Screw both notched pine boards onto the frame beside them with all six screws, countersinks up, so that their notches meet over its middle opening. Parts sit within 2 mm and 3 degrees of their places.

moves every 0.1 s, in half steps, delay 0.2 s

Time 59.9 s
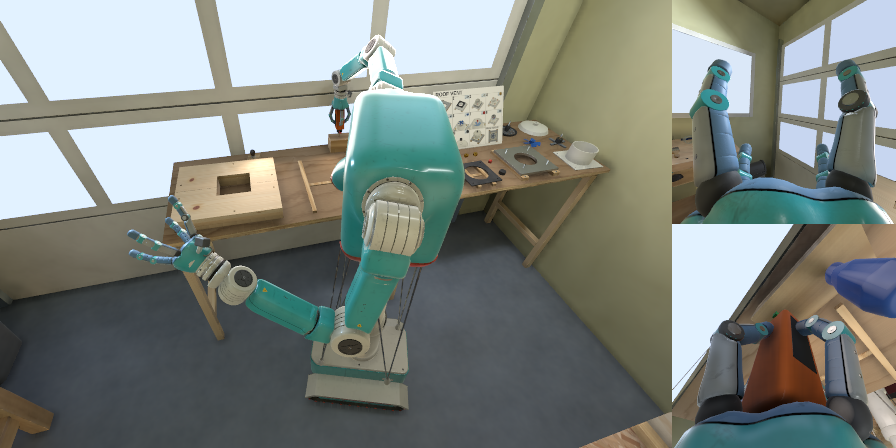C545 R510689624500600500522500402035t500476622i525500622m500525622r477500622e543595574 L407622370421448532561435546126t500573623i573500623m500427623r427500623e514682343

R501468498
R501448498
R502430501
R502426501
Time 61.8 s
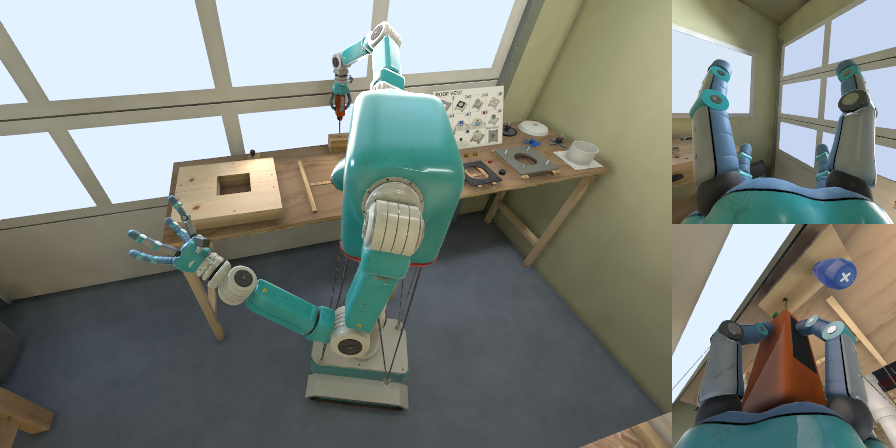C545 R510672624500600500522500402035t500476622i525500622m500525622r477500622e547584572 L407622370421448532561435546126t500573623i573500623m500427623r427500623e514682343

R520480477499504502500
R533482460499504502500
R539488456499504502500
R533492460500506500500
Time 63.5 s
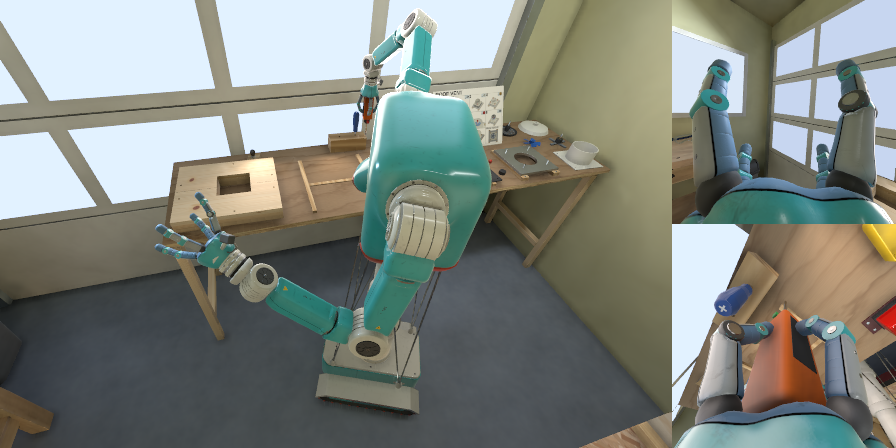C545 R547669612499600500512500401035t500476622i525500622m500525622r477500622e578571563 L422622374422448536563435542126t500573623i573500623m500427623r427500623e528682342

Rm502458467 B476499476
Rm502458467
R489496501m502458467 L490502497
Rm502458467 L490502499
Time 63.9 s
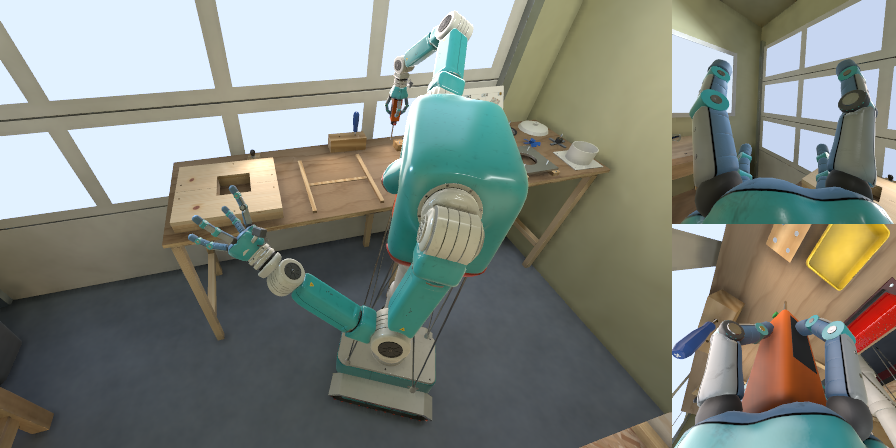C545 R577669610498600500505500400035t500476622i525500622m500525622r477500622e603571558 L437622381425448541566435538126t500573623i573500623m500427623r427500623e538682342

R496496499m502458467
Rm502458467
Rm502458467
Rm502458466
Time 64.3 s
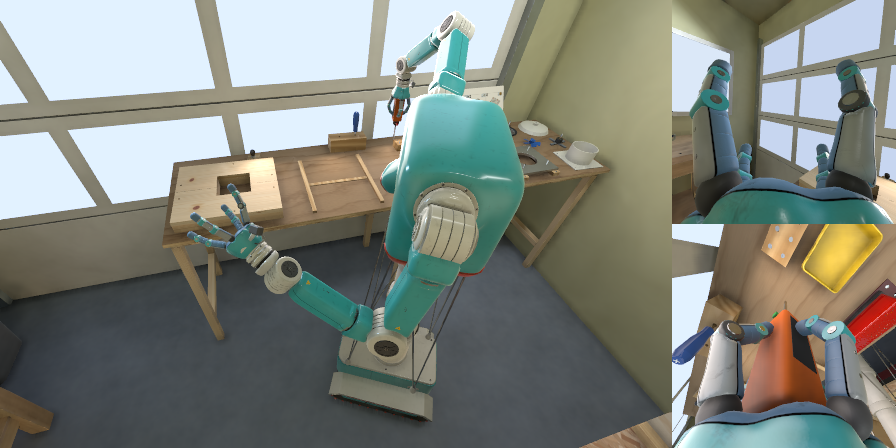C545 R577669610499600500504500400035t500476622i525500622m500525622r477500622e605571558 L434623383425448542566435537126t500573623i573500623m500427623r427500623e538682342

Rm502458466
Rm502458466
Rm502458467
R506496506500502500500m502458467
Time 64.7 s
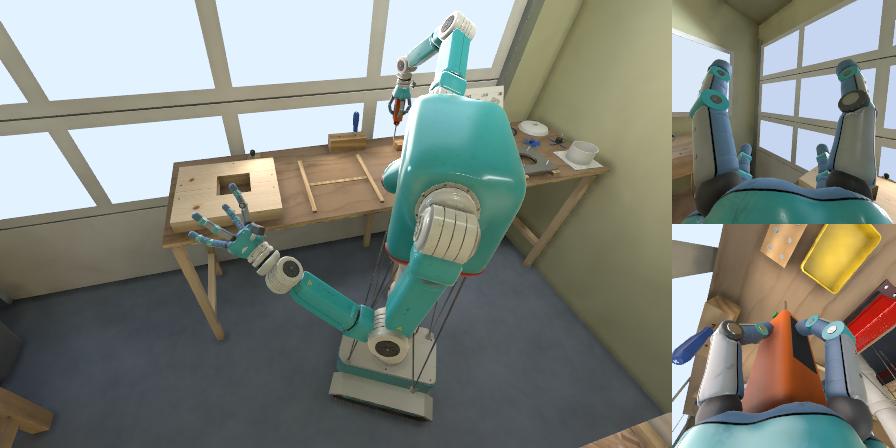C545 R578669610499600500504500400035t500476622i525500622m500525622r477500622e605571558 L435623383425448542566435537126t500573623i573500623m500427623r427500623e538682342

R517496526500504500500m502458467
R531498547500508500500m502458466
R546500562500512500500m502458466
R548508561500510500500m502458467
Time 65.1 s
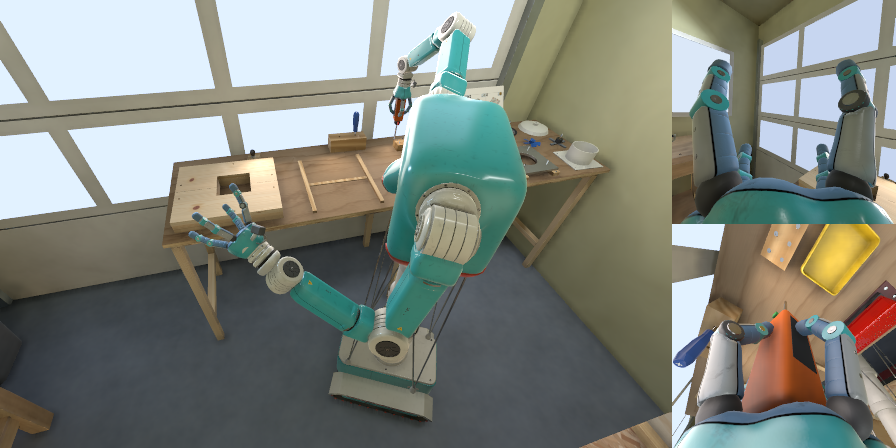C545 R580669612499600500502500400035t500476622i525500622m500525622r477500622e605573559 L435622383425448542566435537126t500573623i573500623m500427623r427500623e538682342

R538522545503508499500m502458467
R521530525m502458467
R510526509500502500500m502458466
R504518501m502458466
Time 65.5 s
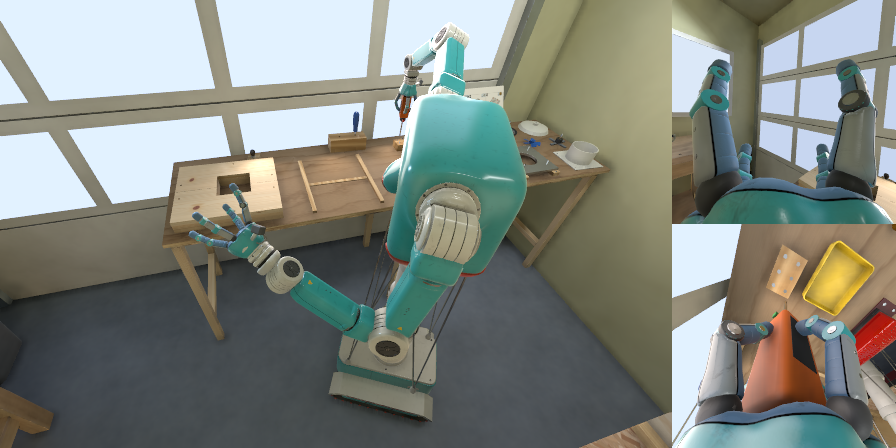C545 R588672624499600500495500400035t500476622i525500622m500525622r477500622e603582563 L435622383426448542566435537126t500573623i573500623m500427623r427500623e538682342

Rm502458467
R500498500m502458467
Rm502458467
R501496498m502458466
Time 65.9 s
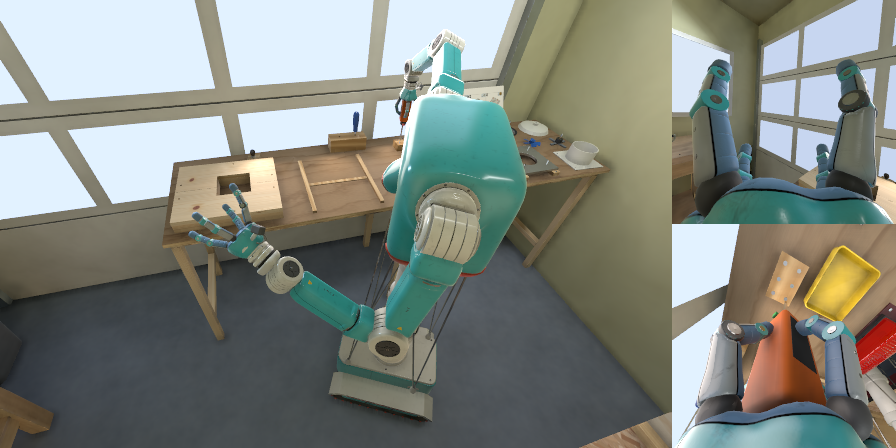C545 R589677626498600500494499400035t500476622i525500622m500525622r477500622e602586565 L435622383426448542566435537126t500573623i573500623m500427623r427500623e538682342

R503498499m502458466
R504502501m502458467
R502508501m502458467
R502508501m502458467
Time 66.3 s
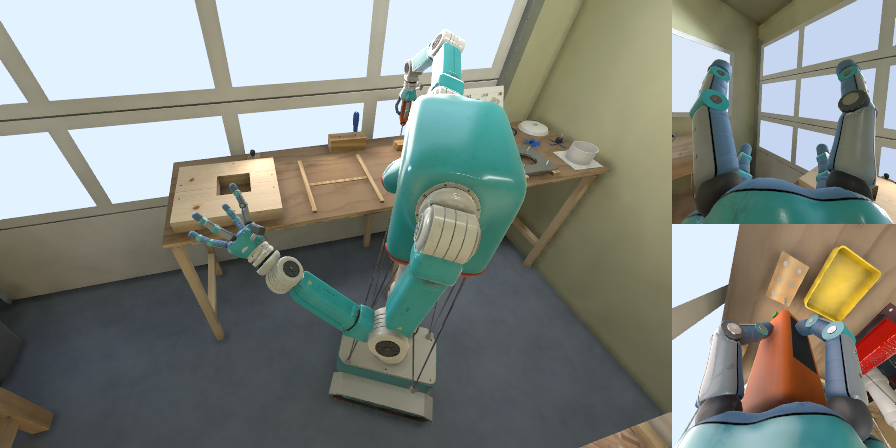C545 R589677626499600500494500400035t500476622i525500622m500525622r477500622e602586565 L435622383426448542566435537126t500573623i573500623m500427623r427500623e538682342

R500506500m502458466
R500506500m502458466
R501506498m502458466
Rm502458467
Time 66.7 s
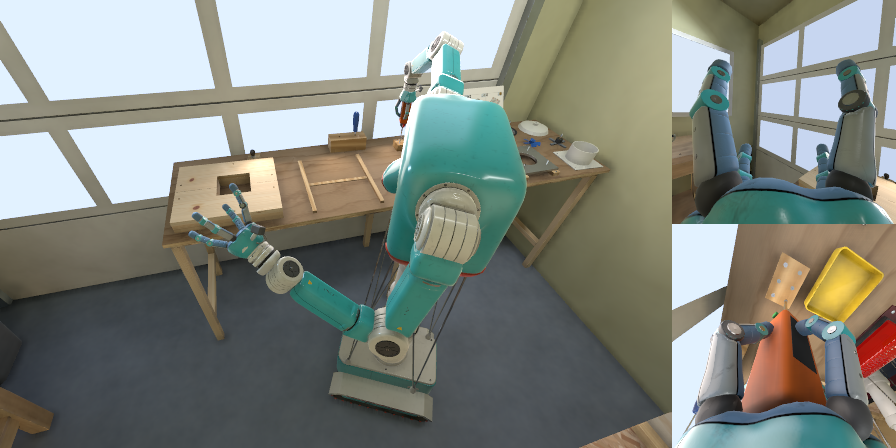C545 R590680626499600500494500400035t500476622i525500622m500525622r477500622e602588565 L435622383426448542566435537126t500573623i573500623m500427623r427500623e538682342

Rm502458467
Rm502458467
R501506498m502458467
Rm502458467
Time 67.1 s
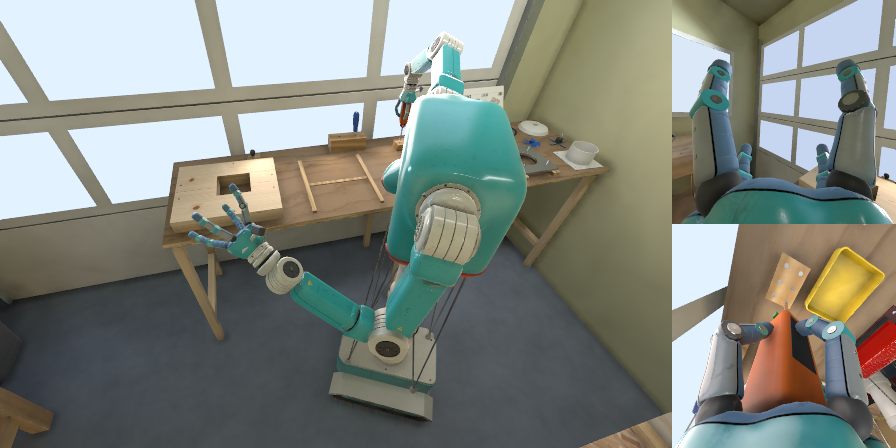C545 R590680626499600500494500400034t500476622i525500621m500525622r477500622e602588565 L435622383426448542566435537126t500573623i573500623m500427623r427500623e538682342

Rm502458467
Rm502458467
Rm502458467
Rm502458467
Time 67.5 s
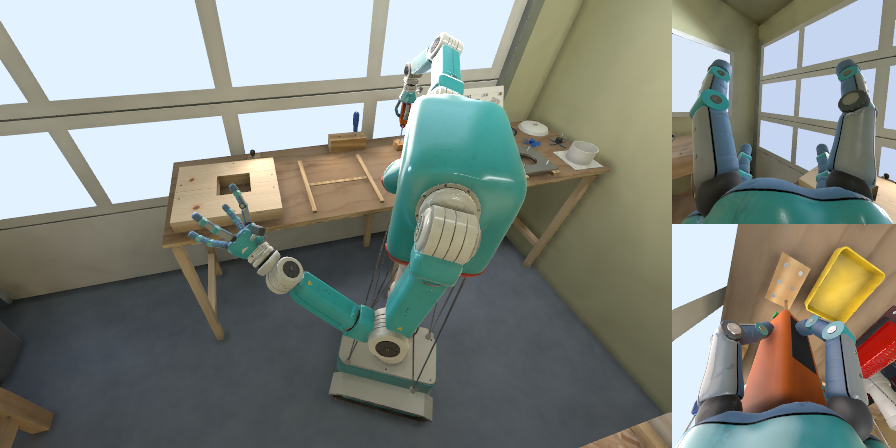C545 R590680626499600500494500400034t500476622i525500622m500525622r477500622e602588565 L435622383425448542566435537126t500573623i573500623m500427623r427500623e538682342

R500498500m502458467
R500490500m502458467
R500476500m502458467
R501458498m503458467
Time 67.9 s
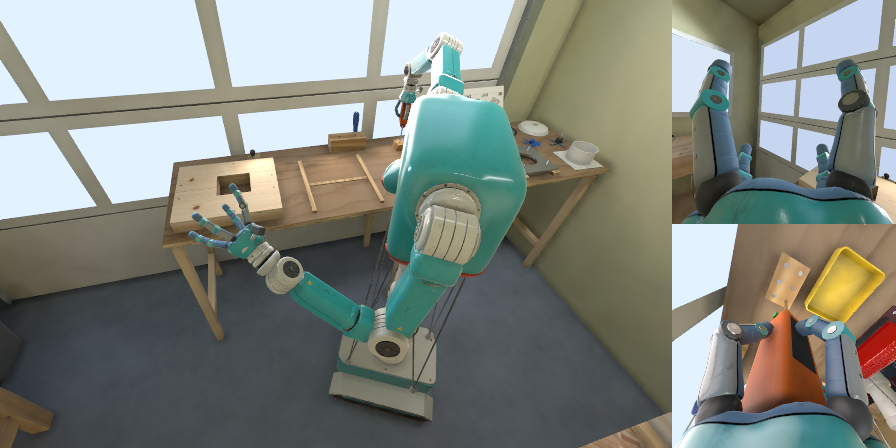C545 R590680626499600500494500400034t500476622i525500622m500525622r477500622e602588565 L435622383426448542566435537126t500573623i573500623m500427623r427500623e538682342

R501444498m503458467
R501434498m503458467
R500430500m503458467
R500430500i458500467m503458467
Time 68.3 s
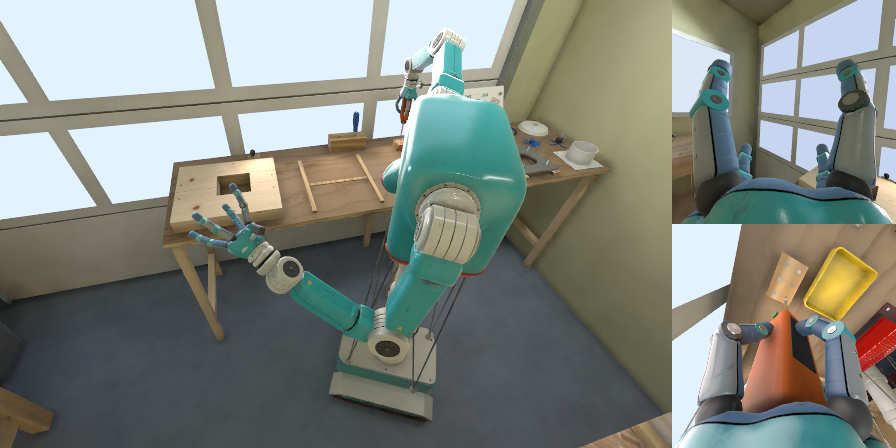C545 R590673626499600500494500400034t500476622i525500622m500525622r477500622e603584564 L435622383426448542566435537126t500573623i573500623m500427623r427500623e538682342

R501448498m503458467
Rm503458467
R500494500m503458467
Rm503458467
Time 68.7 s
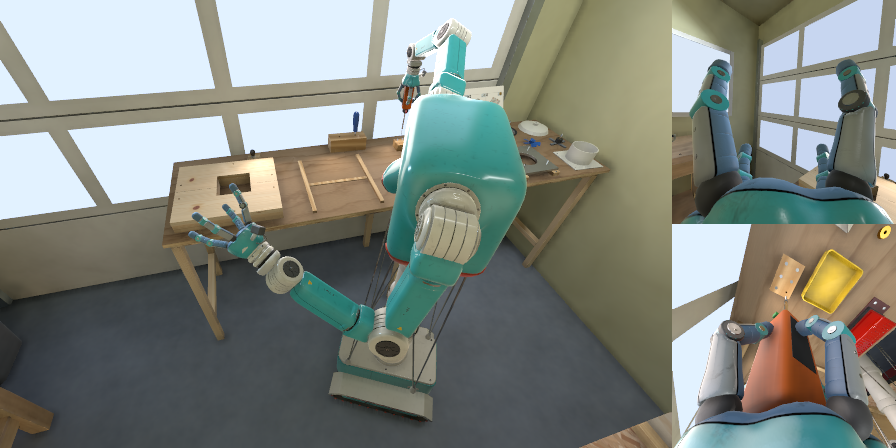C545 R590660626499600500494500400034t500476622i525500622m500525622r477500622e604577561 L435622383425448542566435537126t500573623i573500623m500427623r427500623e538682342

Rm503458467
R485494493500496500500m503458467
R462494488500492500500m503458467
R434494482502486501500m503458467
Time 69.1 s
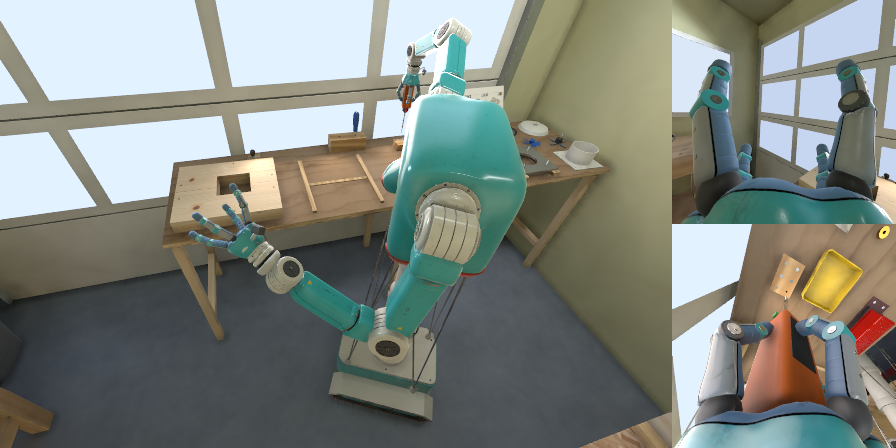C545 R589660626499600500494500400034t500476622i525500622m500525622r477500622e604577561 L435622383425448542566435537126t500573623i573500623m500427623r427500623e538682342

R409496476502480501500m503458467r540499470
R398496472500476500500m503458467
R396496472500476500500m503458467
R409496476499480502500m503458467
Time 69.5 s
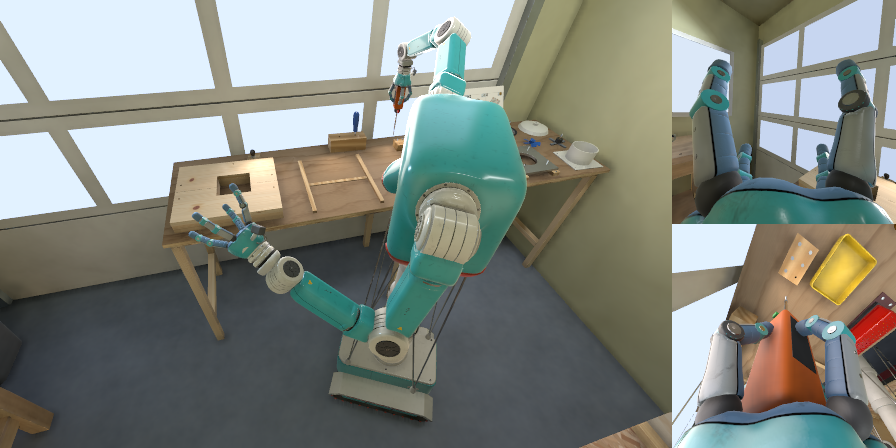C545 R576660623499600500504501400034t500476622i525500622m500525622r477500622e603576561 L435622383425448542566435537126t500573623i573500623m500427623r427500623e538682342

R426496481499484502500m503458467
R455496488500490500500m503458467
R481494494m503458467
Rm503458467
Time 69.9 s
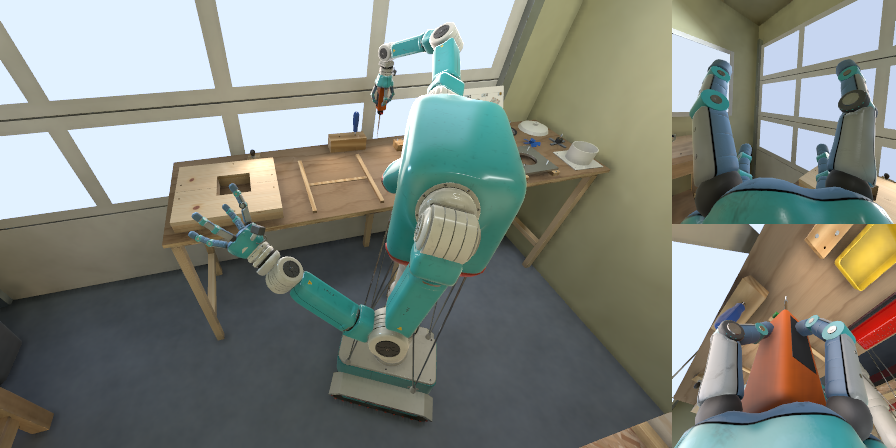C545 R556660618499600500520500402034t500476622i525500622m500525622r477500622e600582564 L435622383425448542566435537126t500573623i573500623m500427623r427500623e538682342

Rm503458467
Ri458499466m503458467r540499470
Rm503458467r540499470
R503496499m503458467r540499470
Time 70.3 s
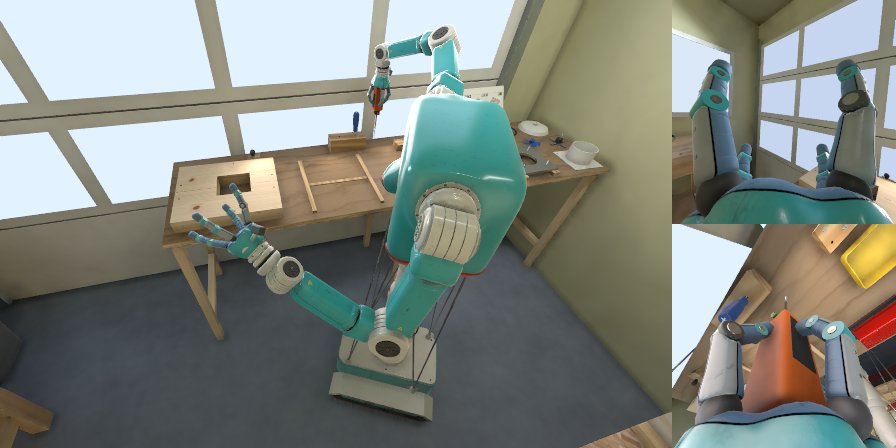C545 R554660617499600500521500402034t500476622i525500622m500525622r477500622e599583564 L435622383425448542566435537126t500573623i573500623m500427623r427500623e538682342

R504496499m503458467r540499470
Rm503458467r540499470
Rm503458467r540499470
Rm503458467r540499470
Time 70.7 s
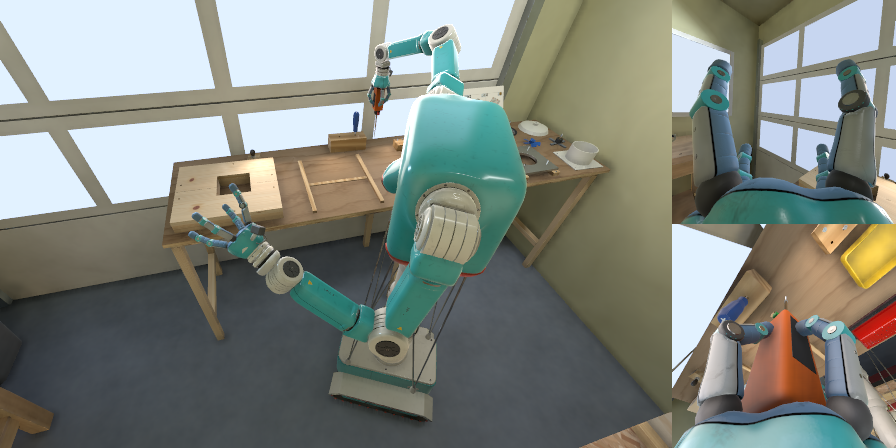C545 R554660617499600500521500402034t500476622i525500622m500525622r477500622e599582564 L435622383425448542566435537126t500573623i573500623m500427623r427500623e538682342

Rm503458467r540499470
Rm503458467r540499470
Rm503458467r540499470 B502500505
Ri457499466m503458467r540499470 B506500515
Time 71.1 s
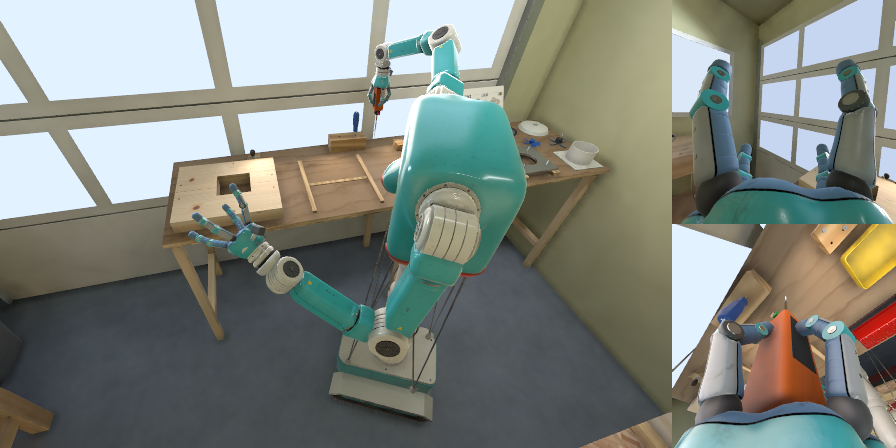C545 R554660617499600500521500402034t500476622i525500622m500525622r477500622e599582564 L435622383425448542566435537126t500573623i573500623m500427623r427500623e538682342

Ri457499466m503458467r540499470 B511500527
R494496498500498500500i457499466m503458467r540499470 L497500497 B515501536
Ri457499466m503458467r540499470 B518501545
R496496499i457499466m503458467r540499470 B521502552
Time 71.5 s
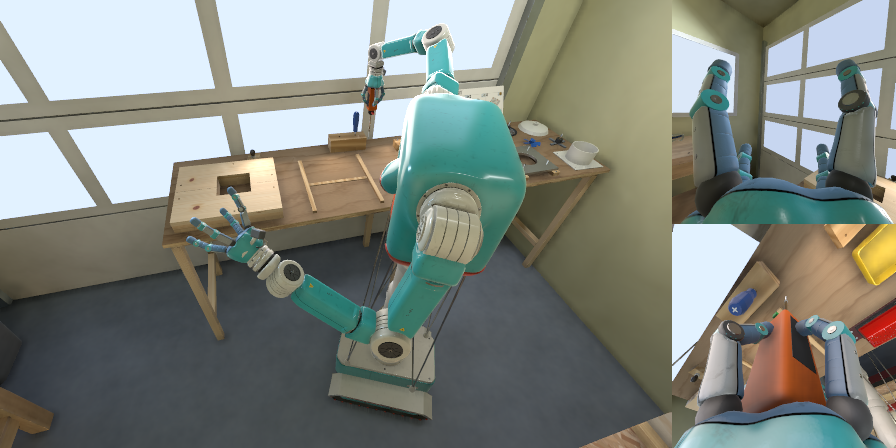C545 R544660617498600500525500403034t500476622i525500622m500525622r477500622e590582566 L435622377424448539565435540126t500573623i573500623m500427623r427500623e538682341

Ri457499466m503458467r540499470 B524503557
Ri457499466m503458467r540499470 L499498497 B527504561
R497494497i457499466m503458467r540499470 B529504563
Ri457499466m503458467r539499470 B531506565
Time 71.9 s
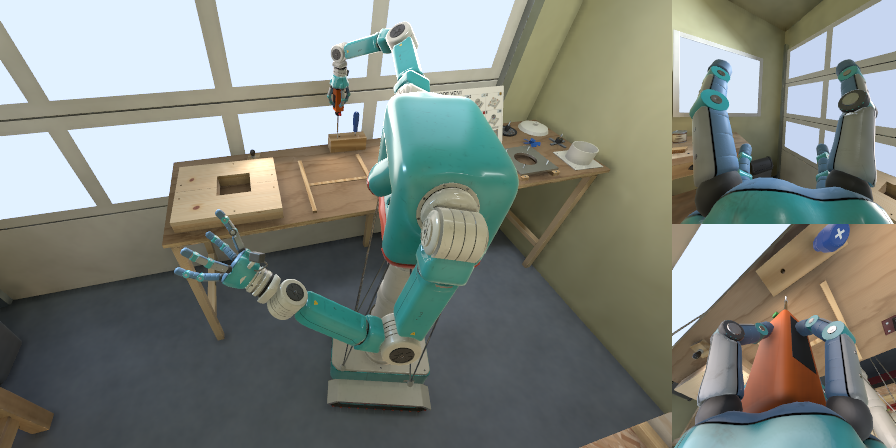C545 R501660610498600499542500409034t500476622i525500622m500525622r477500622e556583568 L435622356418448525557435551126t500573623i573500623m500427623r427500623e544682338

R498496499i457499466m503458467r539499470 B531507565
Ri457499466m503458467r539499470 L501498498 B531508563
Ri457499466m503458467r539499470 B530510560
Ri457499466m503458467r539499470 B529511556
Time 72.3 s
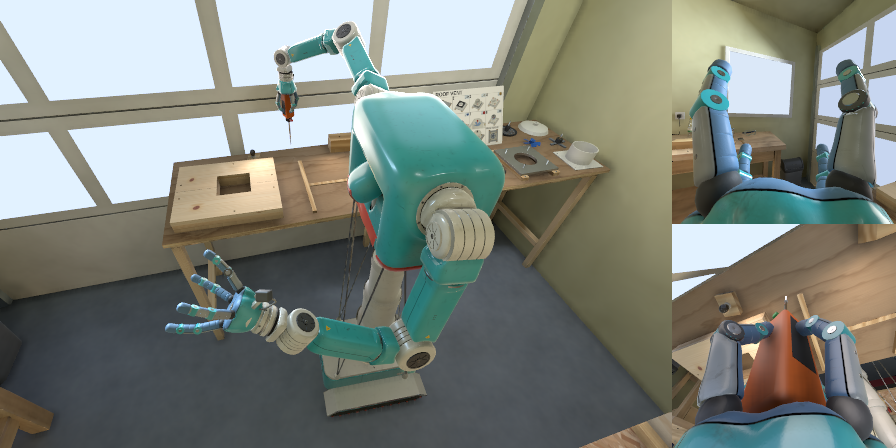C545 R444660590499600499563500422034t500476622i525500622m500525622r477500622e508583562 L441622327415448505543435563126t500573623i573500623m500427623r427500623e550682335

Ri457499466m503458467r539499470 B527513551
Ri457499466m503458467r539499470 B525515545
R504494501i457499466m503458467 L502498501 B523516539
Ri457499466m503458467 B521518531
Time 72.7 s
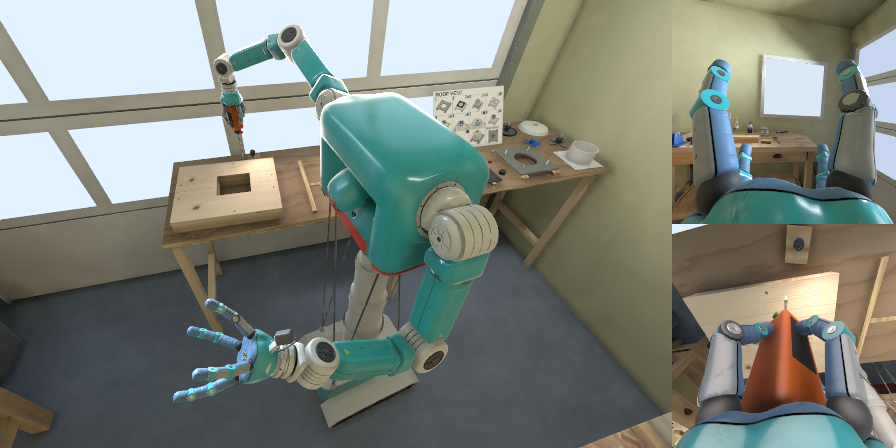C545 R395660558499600499579500438034t500476622i525500622m500525622r477500622e464583546 L452622302416448486528435571126t500573623i573500623m500427623r427500623e557682335

R504496501i457499466m503458467 B518519521
Ri457499466m503458467 B514520511
Ri457499466m503458467 L501496503 B511521501
R508492507i457499466m503458467r539499471 B508521497
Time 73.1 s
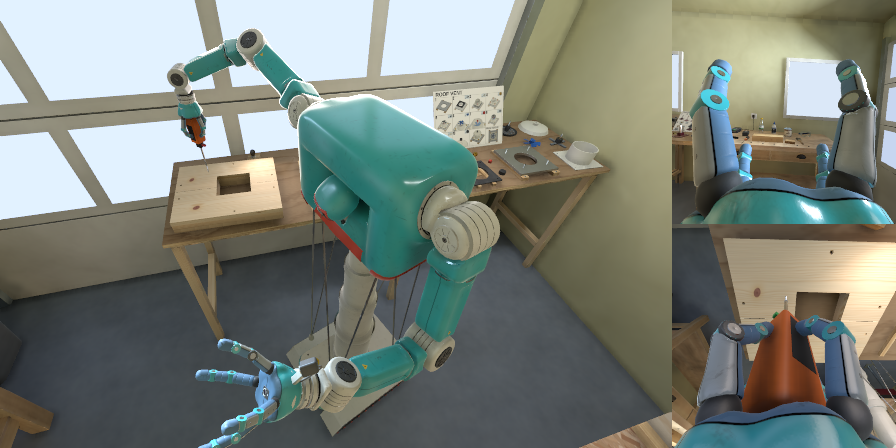C545 R366660531499600499587500451034t500476622i525500622m500525622r477500622e436583530 L462623287419448472516435574126t500573623i573500623m500427623r427500623e561682336

Ri457499466m503458467r539499471
Rm503458467r539499471
Rm503458467r539499471
Rm503458467r539499471
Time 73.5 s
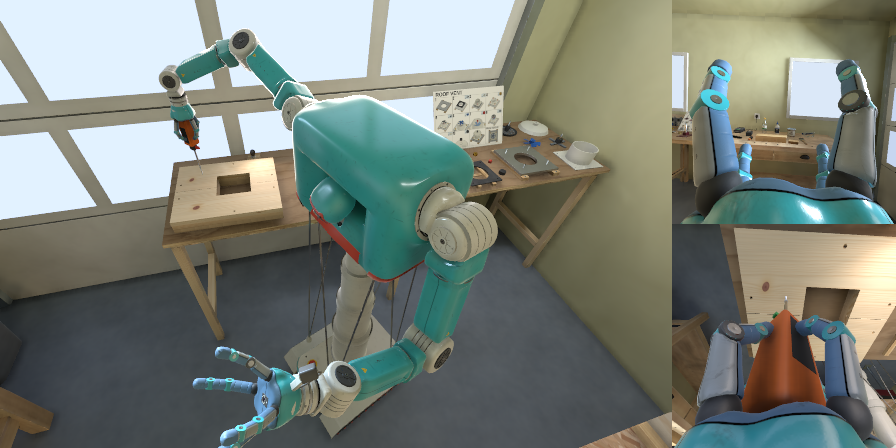C545 R364660529499600499588500452034t500476622i525500622m500525622r477500622e434582528 L461622285419448472516435574126t500573623i573500623m500427623r427500623e560682335

Rm503458467r539499471
Rm503458467r539499471
Rm503458467r539499471
Rm503458467r539499471
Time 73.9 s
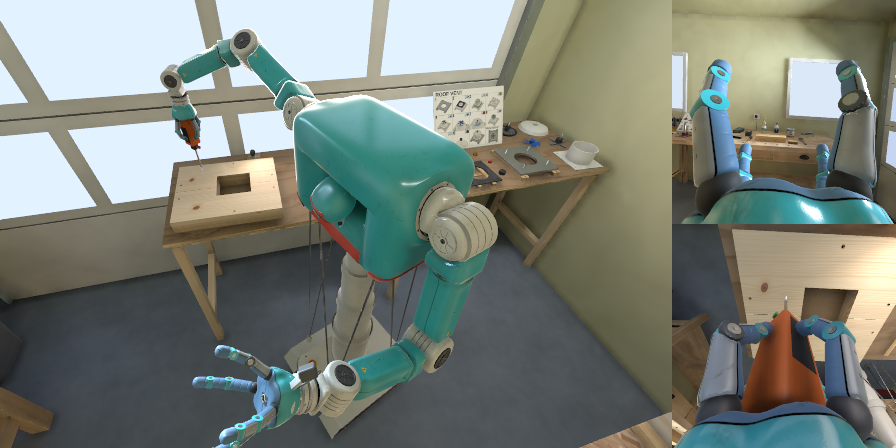C545 R365660530499600499588500452034t500476622i525500622m500525622r477500622e434582529 L461622285419448472516435574126t500573623i573500623m500427623r427500623e560682335

Rm503458467r539499471
Rm503458467r539499471 B500500500
R493496487500496500500m503458467r539499471
R487494469500492500500i457499465m503458467r539499471
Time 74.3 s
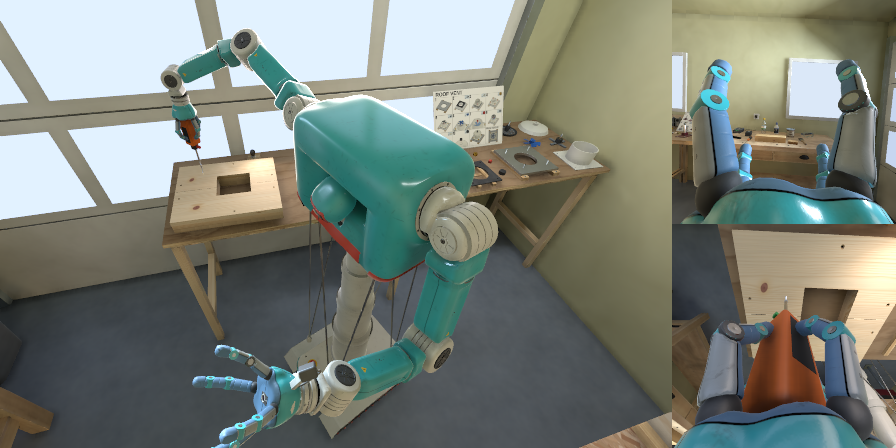C545 R365660530499600499588500452034t500476622i525500622m500525622r477500622e434582529 L461622285419448472516435574126t500573623i573500623m500427623r427500623e560682335

R471494445500486500500i457499465m503458467r539499471
R456498419500480500500i457499465m503458467r539499471
R453498410500480500500i457499465m503458467r539499471
R454496412500480500500i457499465m503458467r539499471
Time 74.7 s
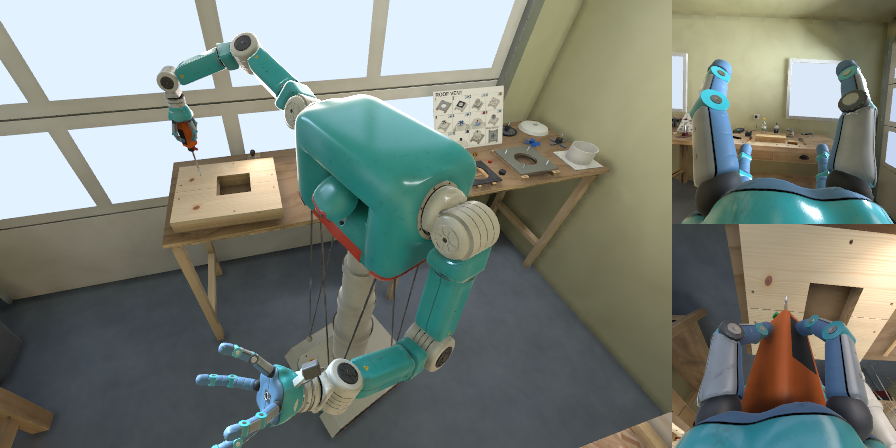C545 R362660524499600499590500457034t500476622i525500622m500525622r477500622e432586528 L462622286419448472516435574126t500573623i573500623m500427623r427500623e560682335

R458498418500480500500i457499465m503458467r539499471
R462504426499482502500i457499465m503458467r539499471
R474512448499488502500i457499465m503458467r539499471
R489516476i457499465m503458467r539499471
